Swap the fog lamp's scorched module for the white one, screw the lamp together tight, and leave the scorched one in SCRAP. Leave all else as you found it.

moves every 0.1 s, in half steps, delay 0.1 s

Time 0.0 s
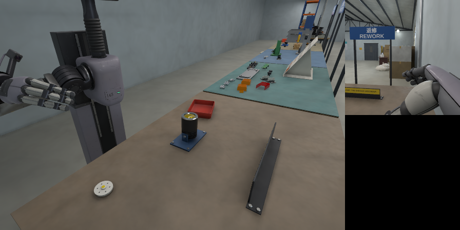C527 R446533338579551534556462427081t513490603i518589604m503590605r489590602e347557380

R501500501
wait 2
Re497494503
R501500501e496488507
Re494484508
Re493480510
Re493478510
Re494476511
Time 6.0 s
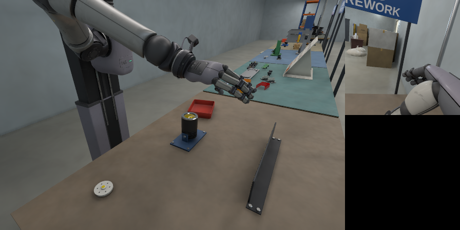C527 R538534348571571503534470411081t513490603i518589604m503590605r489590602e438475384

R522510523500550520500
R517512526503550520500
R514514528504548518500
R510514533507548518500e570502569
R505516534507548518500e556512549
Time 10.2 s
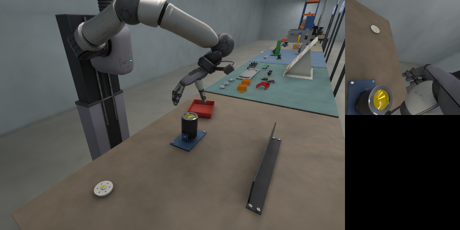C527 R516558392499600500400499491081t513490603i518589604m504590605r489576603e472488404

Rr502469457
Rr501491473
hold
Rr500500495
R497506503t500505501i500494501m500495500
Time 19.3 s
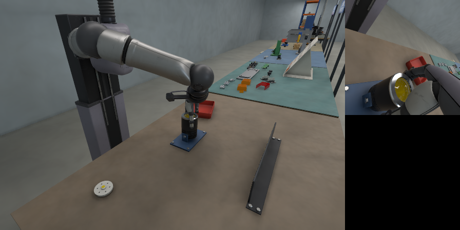C527 R517575391500600499516501599072t513497604i520582606m506582606r491534556e447506375

R500496506501630499500
R500496506503614497500
R501496504504582499500
hold
R500498503501520499500
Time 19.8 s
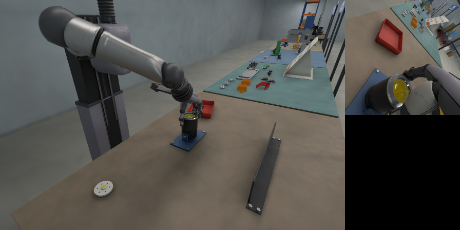C527 R517575392500600500576500565072t513497604i520582606m506582606r491534556e434498372

hold
hold
hold
Rt500506500i500496500m500496500
hold
Rm500495500
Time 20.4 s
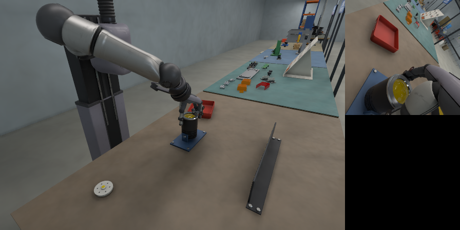C527 R517575392501600500578499562066t513500605i520579606m506580606r491534556e434498372

Rt499505500i500497500m500495500
Rt499505500i500497500m500495500
Rt500505500i500497500m500495500
Rt500499500i500497500m500495500
Rt500499500i500497500m499500500
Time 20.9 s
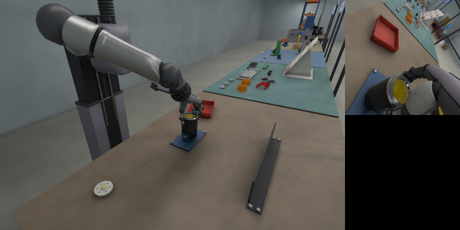C527 R517575392501600500578499563056t513505604i520574606m506572606r491534556e434498372

Rt500502500i500501500m500499500
Rt501514500i500497500m500495499r500500499
Rt501524498i499492500m500489498r500500497
Rt502528495i499488499m500487497
R500498503500492500500t502526495
R501498504500468500500t502526495i499487499m500486497r500500498
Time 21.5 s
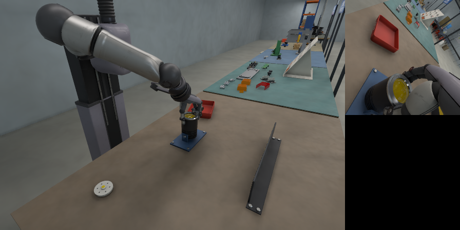C527 R517575391500600500578500563052t512508605i520573605m505572605r491534553e434498372

R500498503499438501500r500500498
R500498503499404501500r500500498
R500498503500380500500r500500498
R500498503501368499500
R499498501503362500500r500501498
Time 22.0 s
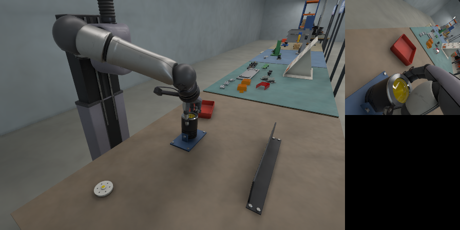C527 R517575392500600499527501596051t513509605i520574605m505572605r491534550e445506374

R497498503500360500500
R496498501500360500500
R497498500500360500500r500501498
R496498499499360501500
R496498499499360501500
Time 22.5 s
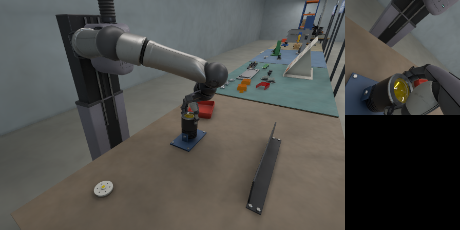C527 R517575392501600500437500578052t511509604i520574605m505573605r491536547e464511386

R497498497499360501500
R497498497499358501500
R497496494497358500500t504524496
R497496494497358500500
R499498493497360500500
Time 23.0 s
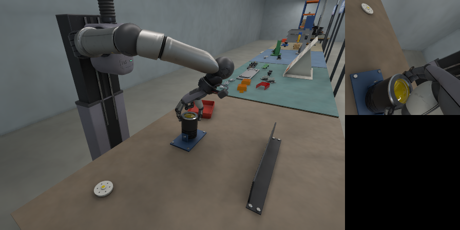C527 R517575393500600501400500492052t510509604i520574605m505573605r491536547e471507394

R500498492497360500500t506525496
R500498492499360499500
R501498493499358499500
R503498492499358499500
R504498493499358499500
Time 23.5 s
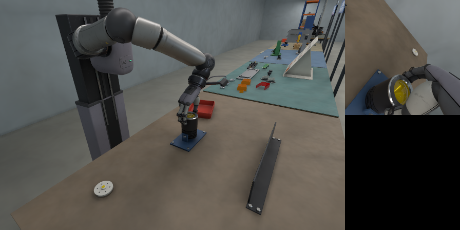C527 R516575392499600500449500414052t510507604i520572605m505572605r491536547e465497390

R503498494500358497500t507527495i499489500
R504498496500358497500
R506498497500358497500t508529495i499491500m500489498
R504498499500358500500
R506498500500358500500
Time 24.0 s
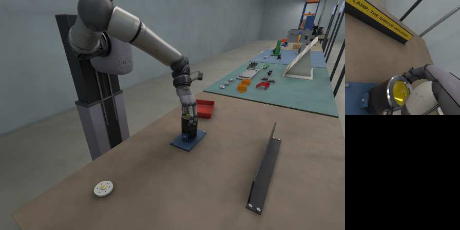C527 R516574392499600500541500409052t513505604i519570606m504569605r491536547e451490382

R506498500501358499500
R506498503501362499500e408502461
R506498503500376497500t502530495m501492498
R504498504500398497500
R504498504501434496500t499530495m501492499
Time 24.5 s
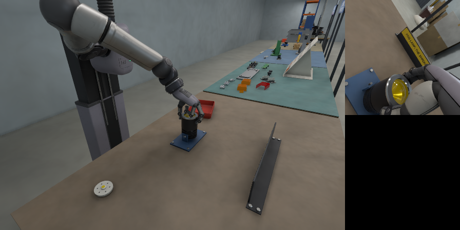C527 R516574391499600499596501474052t516505605i519571606m504568605r491536547e436489375

hold
hold
hold
hold
Rt499527496i500491499
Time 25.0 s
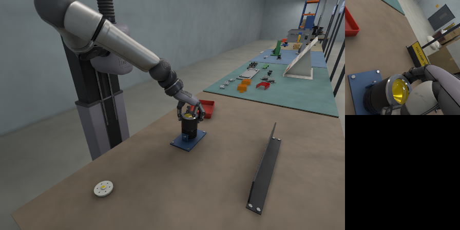C527 R516574391500600499599500488052t515506605i519571606m505569605r491536547e434488375

Rt499512499i500496500m500496499
Rt500499500i500501500m500501500
Rt500498500i499502500m500502500
Rt500498500i499503500m500503500
R500498506t500498500i500504500m500504500
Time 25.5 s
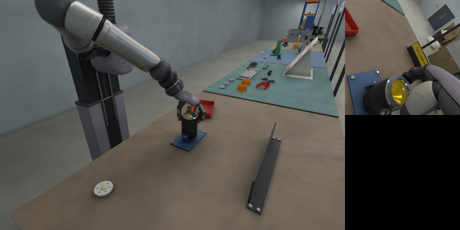C527 R517574391500600499599500488057t515502604i519573606m505570605r491536547e434488375

Rt499493500i500510500m500510500r500499503
Rt499493500i501507500r500498505
Rt499497500i501503500r500499506
Rt499501500r500499505
hold
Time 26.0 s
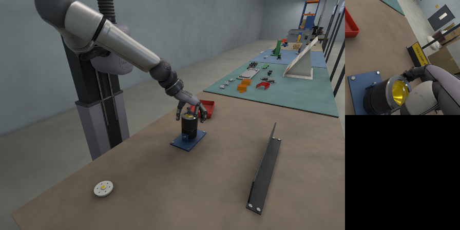C527 R517574392500600500599500488072t513496604i520581606m505581605r491534553e434488375

R500498503500518500500r500500502
R500498503500546500500m501501500
R500500503500582500500r500500501
R500498503500610500500
R501498501500628500500
